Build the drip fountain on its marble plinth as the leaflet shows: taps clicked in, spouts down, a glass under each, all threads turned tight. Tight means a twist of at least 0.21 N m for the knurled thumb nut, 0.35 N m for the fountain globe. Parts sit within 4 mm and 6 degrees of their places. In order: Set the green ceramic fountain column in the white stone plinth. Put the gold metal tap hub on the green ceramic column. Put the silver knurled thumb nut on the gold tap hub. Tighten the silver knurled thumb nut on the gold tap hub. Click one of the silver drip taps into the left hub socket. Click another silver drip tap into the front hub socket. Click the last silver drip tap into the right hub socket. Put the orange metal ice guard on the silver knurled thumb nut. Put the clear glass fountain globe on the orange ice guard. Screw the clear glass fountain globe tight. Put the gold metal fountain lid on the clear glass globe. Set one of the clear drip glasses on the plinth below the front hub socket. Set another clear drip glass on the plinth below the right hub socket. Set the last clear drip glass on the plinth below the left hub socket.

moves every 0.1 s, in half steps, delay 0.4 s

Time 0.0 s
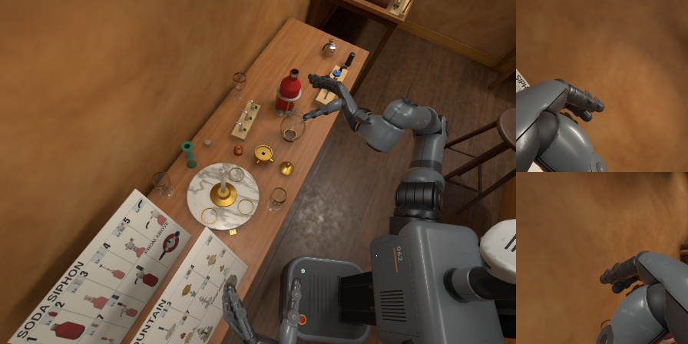C564 R552645381414544525517478596096t517487622i529606624m506607625r482607621e661672377 L516628256491493599600502509096t517513622i529394624m506393625r482393621e567700156

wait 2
Rr501490501
Rr504458495
Rr505437468
Rr504449449
Rr501477454
hold
Rr500500492
hold
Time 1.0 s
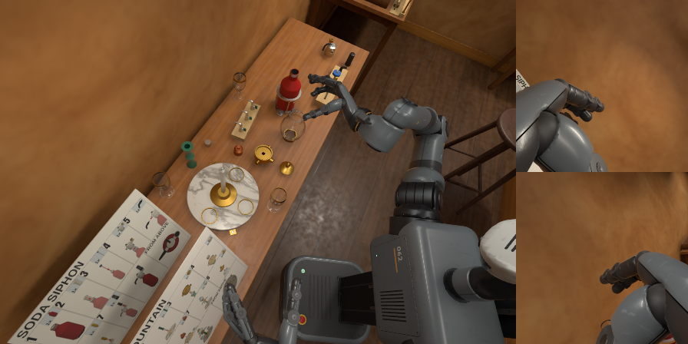C564 R552645381414544525517478596096t517487622i529606624m506607625r486563614e661672377 L516628256491493599600502509096t517513622i529394624m506393625r482393621e567700156

R476516504492488494500t500506502i499494501m500494500
R437538509481472485500t500511502i499489501m500488500
R412556513473460482500t500512502i499489501m500488500
R405566512472456481500t500511500i499488500m500488500
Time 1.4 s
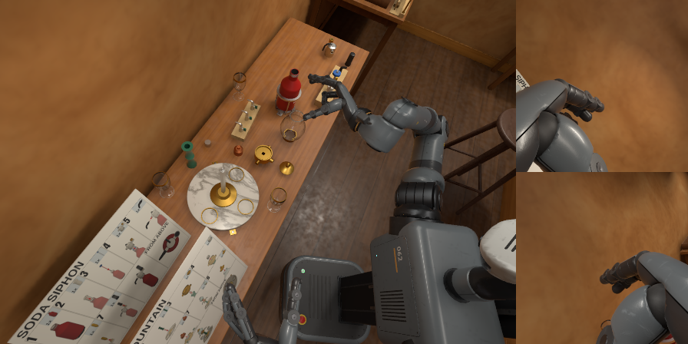C564 R552645381414544525517478596096t517487622i529606624m506607625r487540568e661672377 L516628256491493599600502509096t517513622i529394624m506393625r482393621e567700156

R404570509472454484500t500509499i499488500m500488500
R405572505474452488500t500509500m500490500
R406576503478454493500t500505500m500495500
R408582507481458495500t500502500i500500499m500499500e448466515
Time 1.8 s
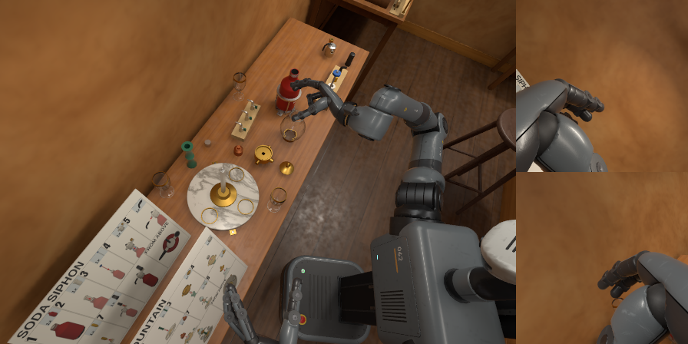C564 R541653382415553504498489599082t517497624i528595625m506596625r487540567e658671379 L516628256491493599600502509096t517513622i529394624m506393625r482393621e567700156

R411584510484464498500t500512499i500495499m500495499r500500498
R417586512487470500500t500501500i500499500m500499500r500501500
R430576512493478502500t500507500i500496501m500496500r500500499
R447558512498486503500t500497500i500502500m500501500r500500501e444470504
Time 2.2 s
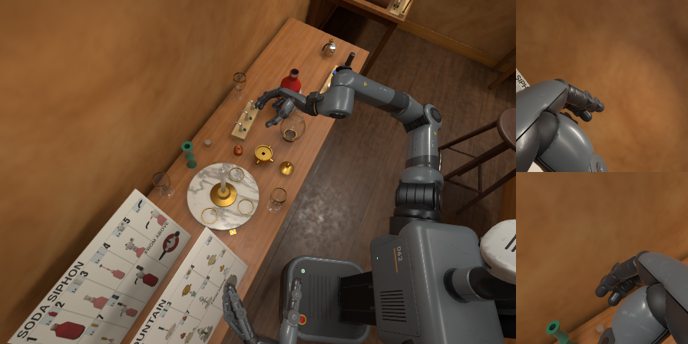C564 R520669382426558466464509593060t517508624i527584625m506584625r487540567e649666383 L516628256491493599600502510096t517513622i529394624m506393625r482393621e567700156

R459546511500492503500m500501500e455480503
R463542509500494503500i500502500e459500504
R458542508503494502500t500498500e459534507
R448546502506494502500e449566506
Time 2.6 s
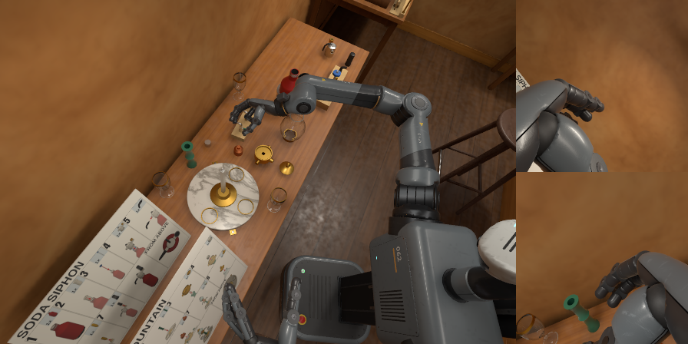C564 R502687384438556445444518581052t517513624i527581625m506582624r487540566e635658385 L515628256491493599600502510096t517513622i529394624m506393625r482393621e567700156

R439552493508494503500e440576502
R431558492513496503500e434566494
R415560492525498504500e420558486
R419552490526500505500e422540483
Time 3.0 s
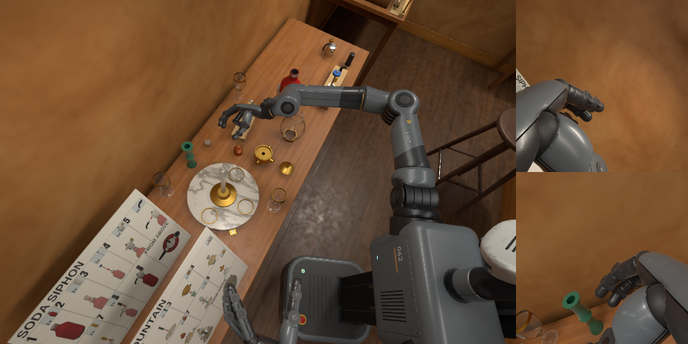C564 R494696386440555442439516578055t517511623i527583625m506583624r487540567e625659387 L516628256491493599600502509096t517513622i529394624m506393625r482393621e567700156

R455530493516502502500e456518488
Re490502497
R502498501502500501500
hold
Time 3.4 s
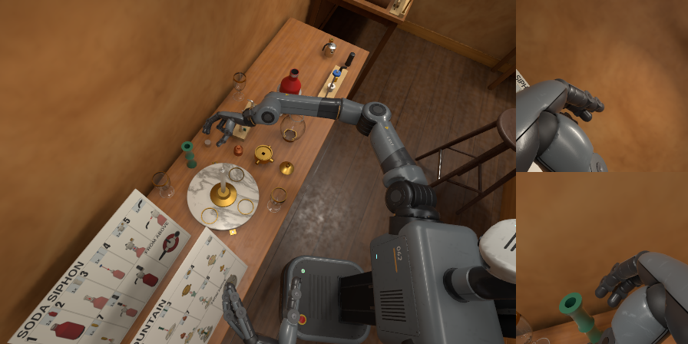C564 R479709386442560446436507577056t517511624i527583625m506583624r487540567e611675385 L516628256491493599600502509096t517513622i529394624m506393625r482393621e567700156

hold
hold
R470524499502502501500t500505500i500496500m500496500
R446546498i500495500m500495500
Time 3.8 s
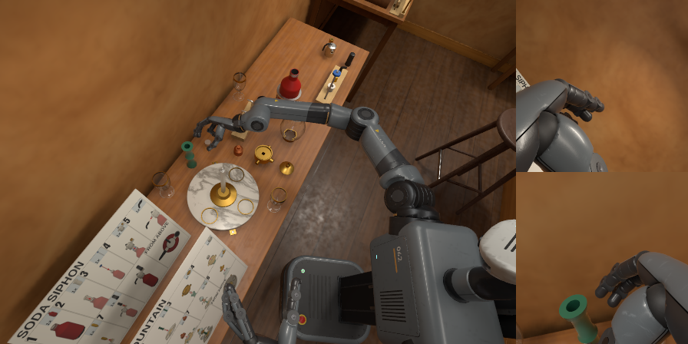C564 R473713385441563450436501577056t517511624i527583625m506583624r487540567e605678384 L516628256491493599600502509096t517513622i529394624m506393625r482393621e567700156

R443552491501502498500t500505500i500495500m500495500
R454542487t500504500i500495500m500495500
R468530483t500504500
R479520484t500509499i500495499m500496499r500500499
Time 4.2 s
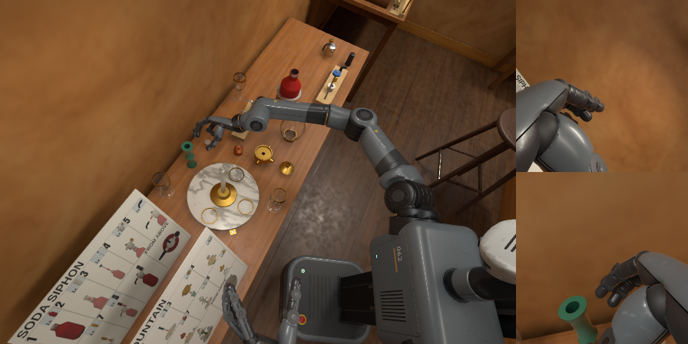C564 R471715386440563451437500577054t517511624i527582625m506582624r487540567e603680383 L516628256491493599600502509096t517513622i529394623m506393625r482393621e567700156

R489510491t500501500i500499500m500499500r500501500
Rt500508499i500495499m500496499r500500499
Rt500497501i500501501m500501501r500500501
hold
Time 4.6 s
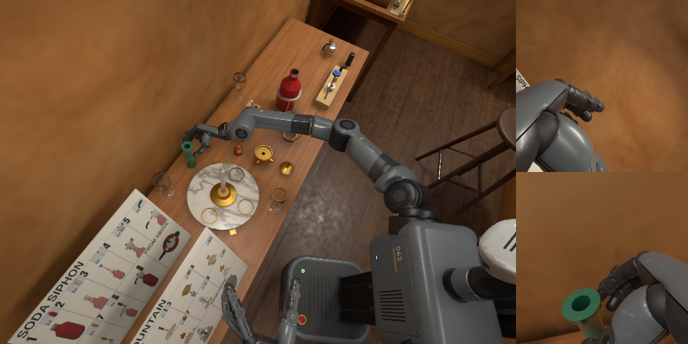C564 R460725383441564451437501578042t517517624i526576625m506575624r487540567e592687377 L515628256491493599600502510096t517513622i529394623m506393625r482393621e567700156

hold
Rt500498500i500501500
Rt500507500i499493500m500495500
hold
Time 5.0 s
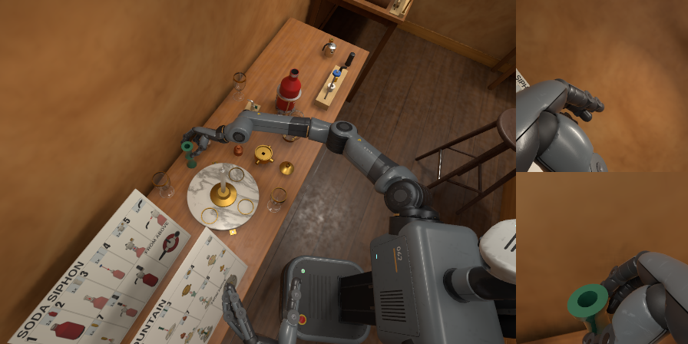C564 R459727382440564452437501578033t517523623i526572624m506573624r487540566e590687376 L516628256491493599600502509096t517513622i529394623m506393625r482393621e567700156

Ri499493500m500494500
Rt500506500i499493500m500494500
Ri499493500m500494500
Rt500500499m500494499
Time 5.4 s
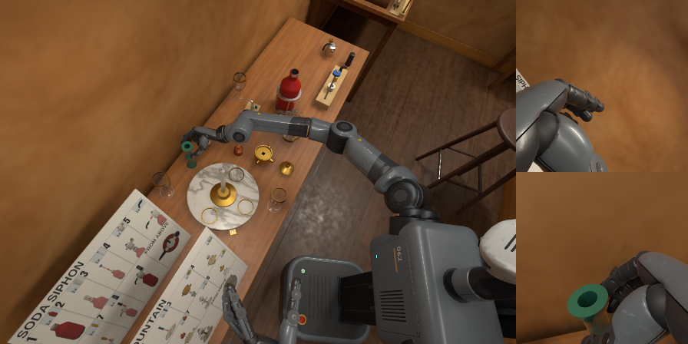C564 R459726382440564452437501578033t517522624i526571625m506572625r487540567e590687376 L516628256491493599600502509096t517513622i529394623m506393625r482393621e567700156

Rt500500499i500499499m500494500
Rt501509498i500494498m500498499r500500499
Rt502521495i499490497m500495498r500500497
Rt503529491i499486496m500491495
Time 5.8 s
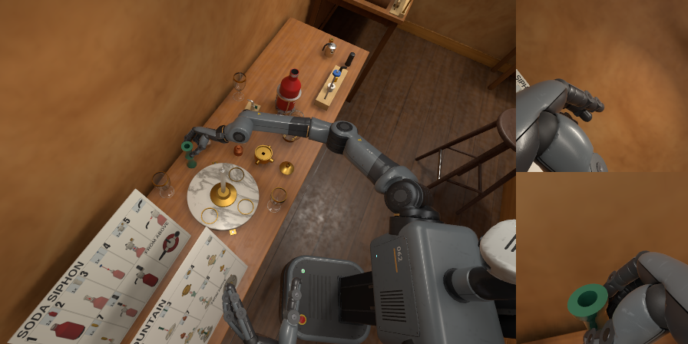C564 R459726382440564452437501578022t517526625i525564626m506565625r487540567e590687376 L516628256491493599600502509096t517513622i529394623m506393625r482393621e567700156

Rt503530490i499484495m500489495r500500497
Rt503528490r500500497
Ri499483494m500489495r500500497
Rt504527490r500500497
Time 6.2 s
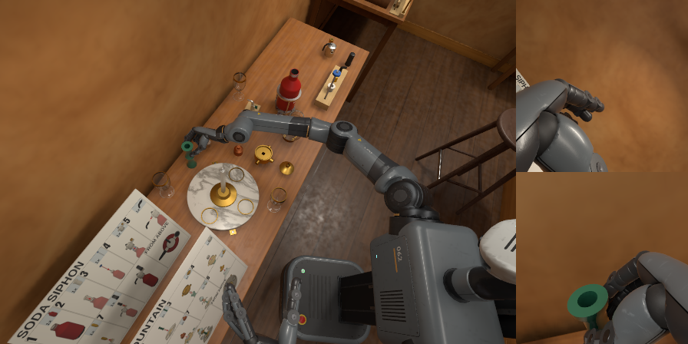C564 R459726382440564452437501578020t517527624i525563625m506564625r487540565e590687376 L516628256491493599600502509096t517513622i529394623m506393625r482393621e567700156

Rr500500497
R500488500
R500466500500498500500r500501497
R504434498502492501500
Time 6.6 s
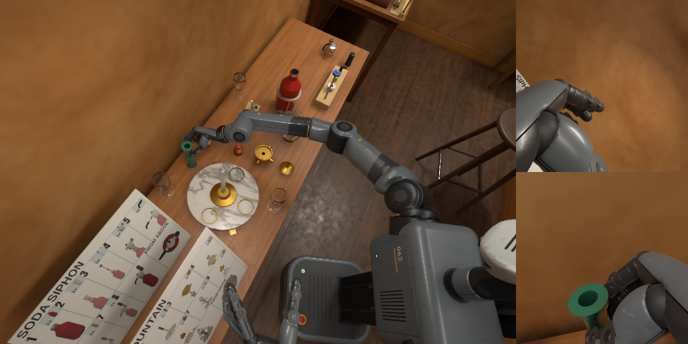C564 R459726382440564452437501578018t516529624i525563626m506563624r487540562e590687376 L516628256491493599600502509096t517513622i529394623m506393625r482393621e567700156

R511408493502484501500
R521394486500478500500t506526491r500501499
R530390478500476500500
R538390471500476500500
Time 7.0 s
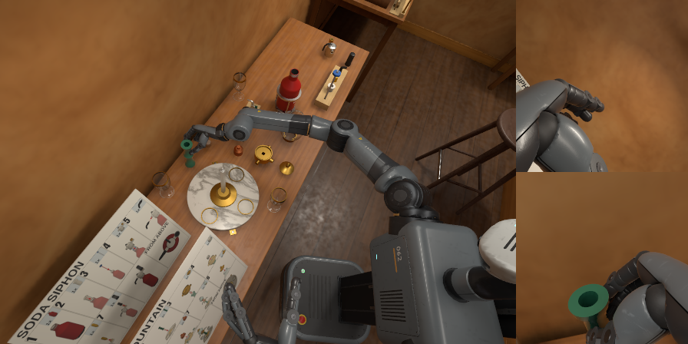C564 R459722382441564451436501577018t515529623i525563626m506563624r487541558e591686377 L515628256491493599600502509096t517513622i529394623m506393625r482393621e567700156

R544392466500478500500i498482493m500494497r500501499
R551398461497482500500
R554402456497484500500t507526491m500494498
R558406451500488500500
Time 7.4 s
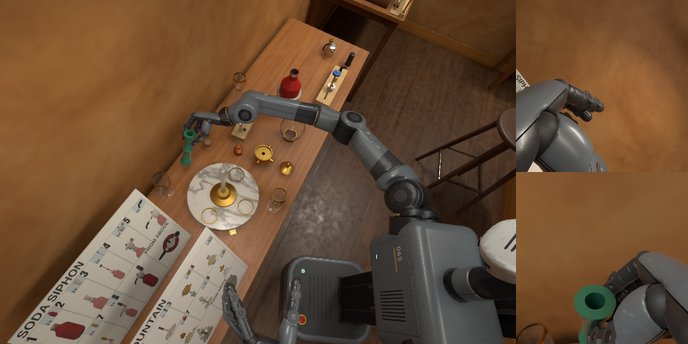C564 R464699378449564443425500566016t515530623i525564626m506560623r487542557e594679380 L516628256491493599600502509096t517513622i529394623m506393625r482393621e567700156

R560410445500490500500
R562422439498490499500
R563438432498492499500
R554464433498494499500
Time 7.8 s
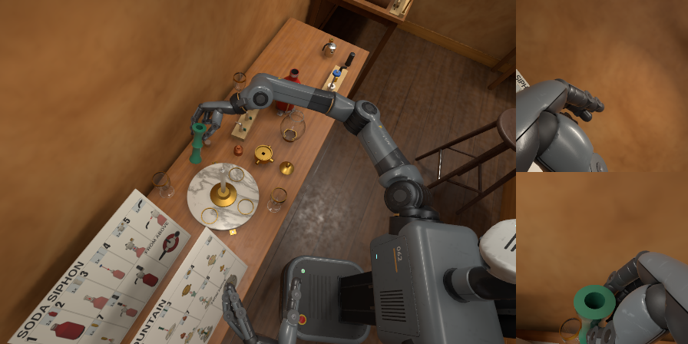C564 R475677369457564436417500556016t515530623i525564625m506560623r486543556e601670384 L516628256491493599600502509096t517513622i529394623m506393625r482393621e567700156

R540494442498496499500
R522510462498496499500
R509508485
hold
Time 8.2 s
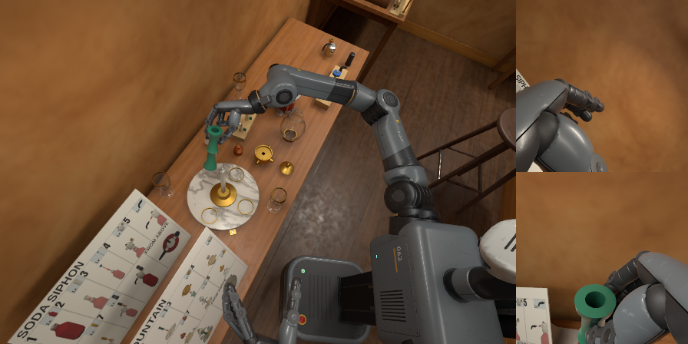C564 R488661354460564434414499551016t516530623i525564626m506560623r486543556e611659386 L516628256491493599600502509096t517513622i529394623m506393625r482393621e567700156

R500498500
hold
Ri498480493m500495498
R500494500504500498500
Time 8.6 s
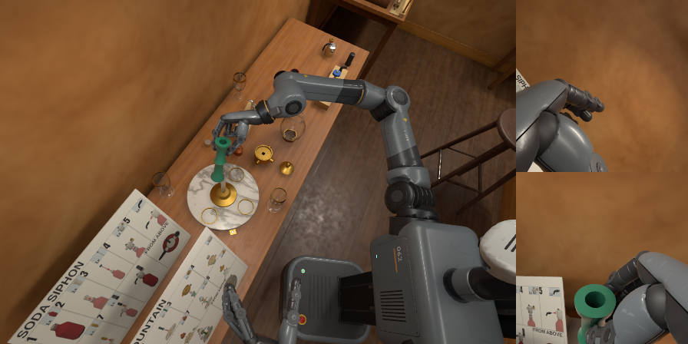C564 R492662348462564433413500550016t516530623i525564626m506560623r486543556e616654386 L516628256491493599600502509096t517513622i529394623m506393625r482393621e567700156

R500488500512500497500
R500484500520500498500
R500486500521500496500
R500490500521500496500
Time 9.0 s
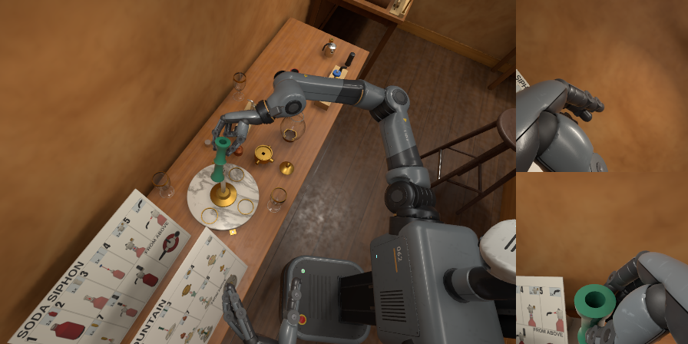C564 R492662348462564433413500549016t516530623i525564626m506560623r486543556e616654386 L516628256491493599600502509096t517513622i529394623m506393625r482393621e567700156

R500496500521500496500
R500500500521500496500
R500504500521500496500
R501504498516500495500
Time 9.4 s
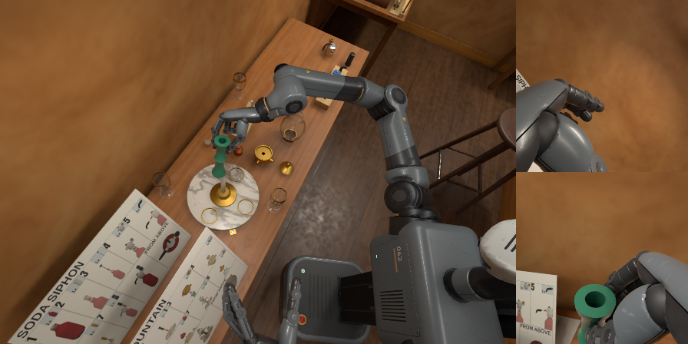C564 R492660348465574442413496549016t516530623i525564626m506560623r486543556e613653385 L516628256491493599600502509096t517513622i529394623m506393625r482393621e567700156

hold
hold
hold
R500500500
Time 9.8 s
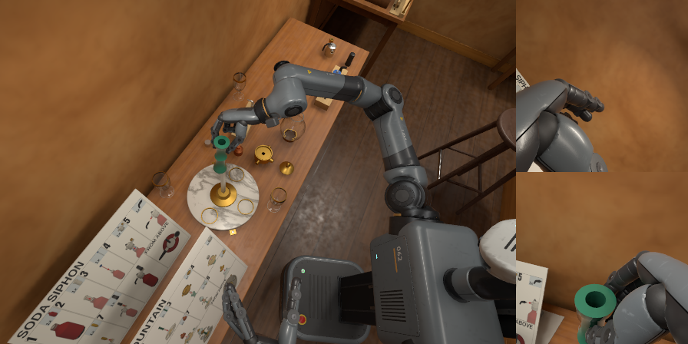C564 R492661348468583455413492548016t516530623i525564626m506560623r486543556e610652385 L516628256491493599600502509096t517513622i529394623m506393625r482393621e567700156

R500504500501500498500
R501508498501500496500
R501508498t507526490i498479492m500496498
R502508501500502497500
R502508501
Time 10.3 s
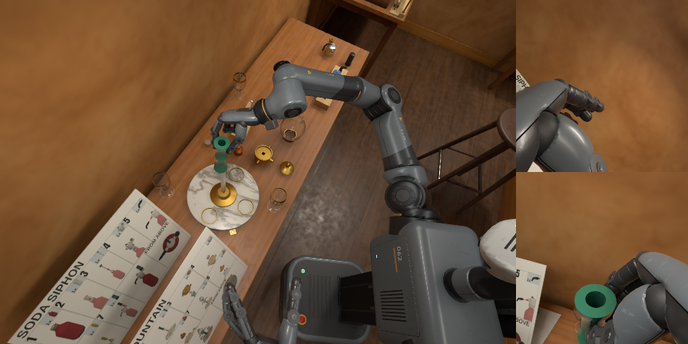C564 R492661348468584456413492548015t516530623i525564626m506560623r486543556e609652385 L516628256491493599600502509096t517513622i529394623m506393625r482393621e567700156

R501508498
R501510498
R500510500
R500510500
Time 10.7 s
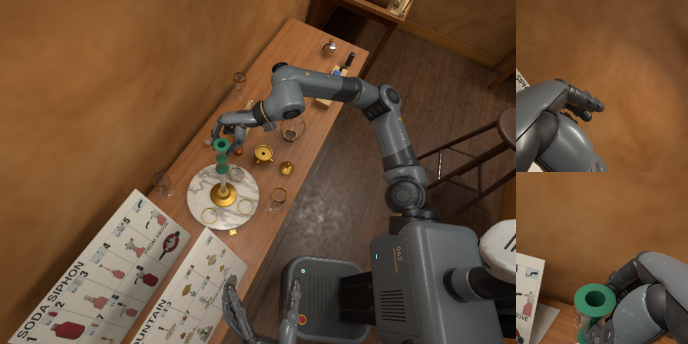C564 R492663348470585456413495549015t517530623i525565626m506559623r486543556e608653385 L516628256491493599600502509096t517513622i529394623m506393625r482393621e567700156

R503510500
R503508500
R500508500
R500508500
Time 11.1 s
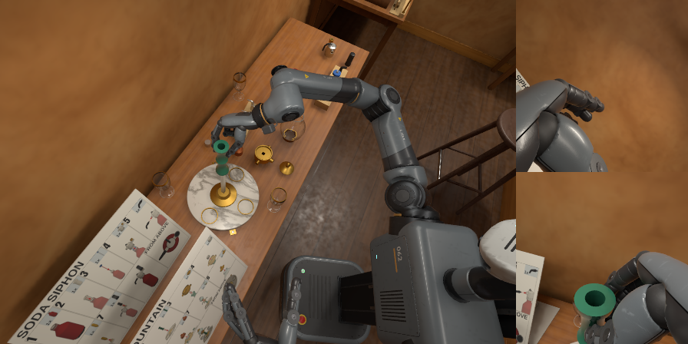C564 R492666348470585456413494549015t518530623i525565626m506559623r486543556e609653385 L516628256491493599600502509096t517513622i529394623m506393625r482393621e567700156

R500510500t505525491m500497500
R500510500
R502508501
R503504500
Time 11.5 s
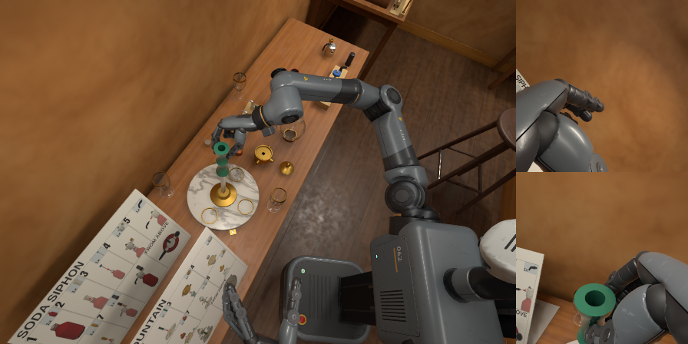C564 R492668348470585457413494549015t518530623i525565626m506559623r486543556e609653385 L516628256491493599600502509096t517513622i529394623m506393625r482393621e567700156

R501500498
hold
hold
R500524500
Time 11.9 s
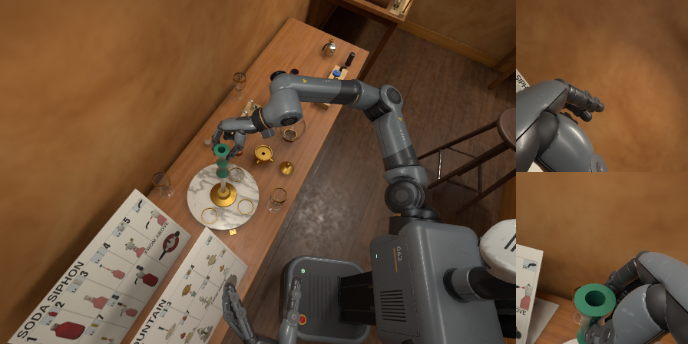C564 R492670348470585457413494549015t517530623i525565626m506559624r486543556e610653385 L516628256491493599600502509096t517513622i529394623m506393625r482393621e567700156

R500550500
R500562500
R500560500
R501560498
R501560498
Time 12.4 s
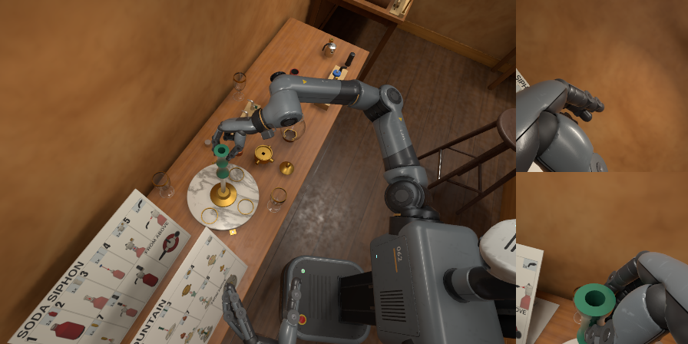C564 R492672348470585457413494549015t517530623i525565626m506559624r486543556e610653385 L516628256491493599600502509096t517513622i529394623m506393625r482393621e567700156

R500560500
R500558500
R500558500
R501558498
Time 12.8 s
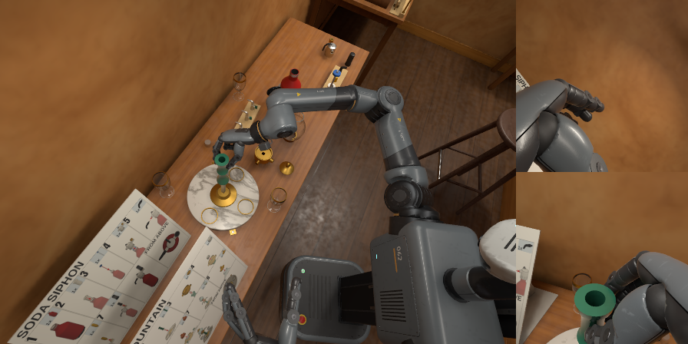C564 R492686348470585457413494549015t517530623i525565626m506559624r486543556e612655386 L516628256491493599600502509096t517513622i529394623m506393625r482393621e567700156

R501552498
R500544500
R500536500
R500524500
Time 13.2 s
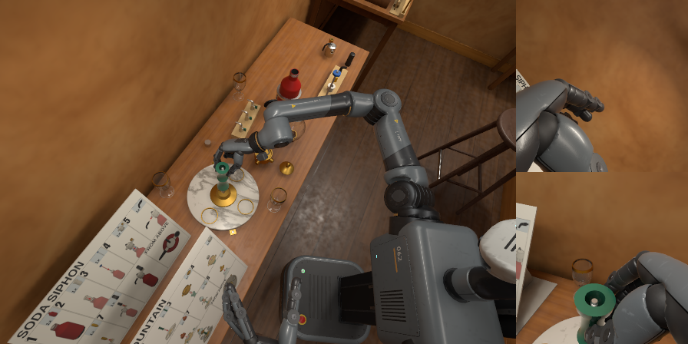C564 R492699348470585457413494549015t517530623i525565626m506559624r486543556e612659386 L516628256491493599600502509096t517513622i529394623m506393625r482393621e567700156

R500518500
R500514500
R501508498t504525491i498478492
hold
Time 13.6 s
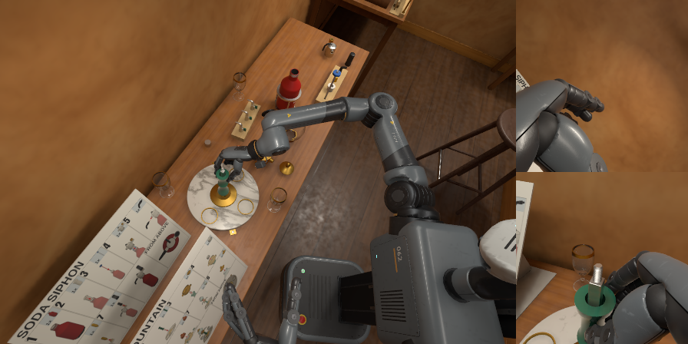C564 R492710348470585457413494549015t517530623i525565626m506559624r486543556e612663386 L516628256491493599600502509096t517513622i529394623m506393625r482393621e567700156

R500504500500500500500
hold
Rt503519494i499483494m500498499
Rt501507499i499494499m500499500
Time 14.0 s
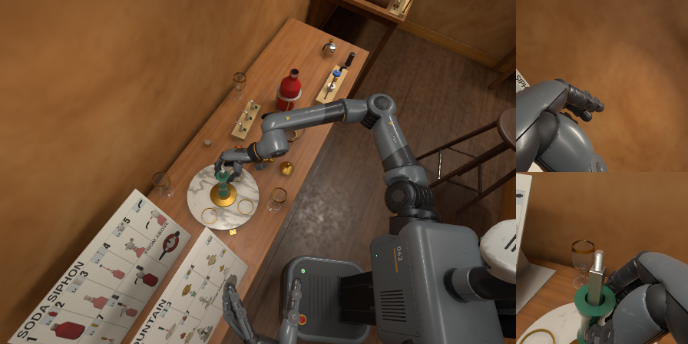C564 R492712348470585457413494549015t517530623i525565626m506559624r486543556e611664386 L516628256491493599600502509096t517513622i529394623m506393625r482393621e567700156

R500502500t500499500i500501500m500501500
Rt500499500i500501500m500502500
Rt500499500i500502500m500503500
Rt500498499i500502499m500503500
Rt500495499i501506499m500506500r500499502
Rt500489499i501509499m500512500r500499505
R500498503t500492501m500511501r500499505
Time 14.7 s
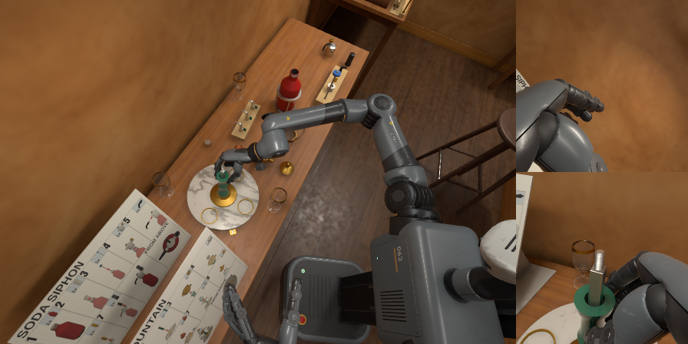C564 R492712348470585457413494549019t517528624i525566626m506560624r486543556e612664386 L516628256491493599600502509096t517513622i529394623m506393625r482393621e567700156

R504488505t500495501i500503500r500499505
R509476512r500499505
R514462518m500501500r500499505
R514452524t500501500
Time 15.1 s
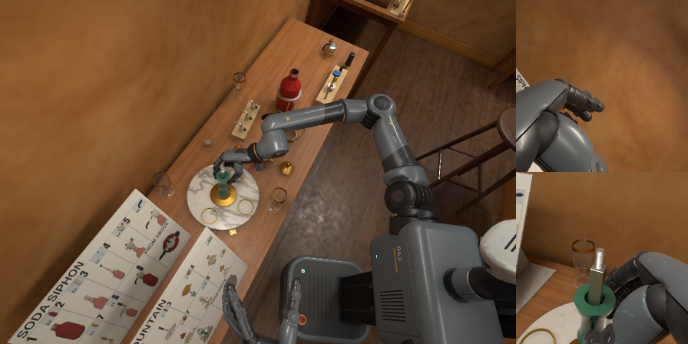C564 R492713348470585457413494549031t517523623i526572625m506567624r487542558e612664386 L516628256491493599600502509096t517513622i529394623m506393625r482393621e567700156

R518442529
R521438532
R514460521
hold
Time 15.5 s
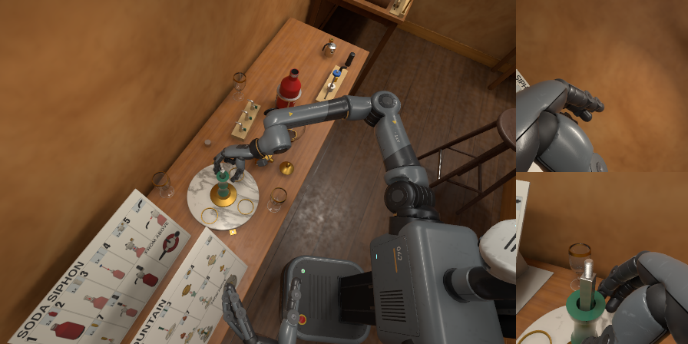C564 R494708351470585457413494549041t517518624i526575625m506574625r487541565e614660386 L516628256491493599600502509096t517513622i529394623m506393625r482393621e567700156

hold
hold
R536522525496520502500t500498500i500502500m500502500
R574544548495540504500t500492500i501507500m500508500e546364450
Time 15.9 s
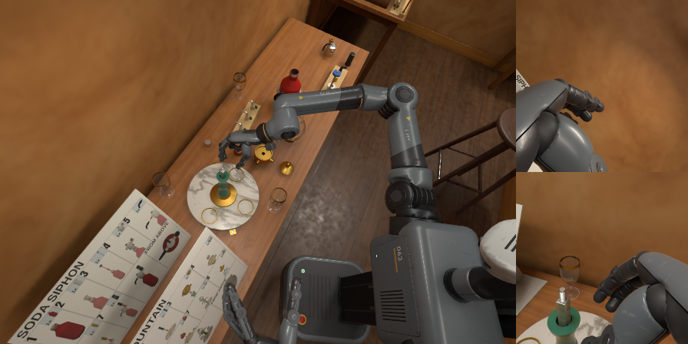C564 R498696356470585457413494549040t517519624i526575625m506575625r487541566e620649385 L516628256491493599600502509096t517513622i529394623m506393625r482393621e567700156

R583548547495542504500t500487500i501513500m500513500e535382446
R571542540495536504500t500483500i502516500m500516500e527438465
R564546542493536502500t500482500i502517500m500517500e531476483
R572552551493542502500t500482499i501514500m500518500e536492490
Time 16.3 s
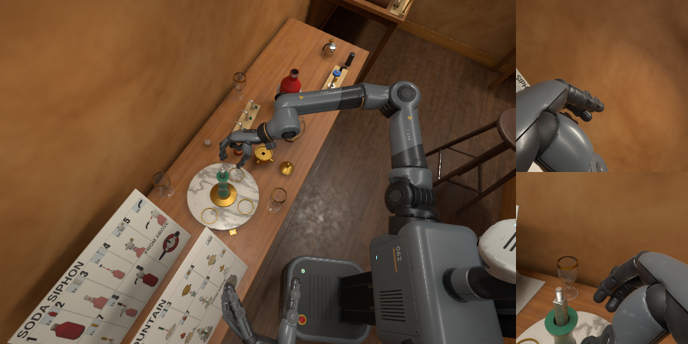C564 R500698359467584458416494554041t517518624i526576625m506575625r487541566e622643383 L515629256491493599600502510096t517513622i529394623m506393625r482393621e567700156

R581554555494546505500t500487498i501510499m500514500
R587552555494548505500i501507498
R585554553494550505500
R582558554495550504500
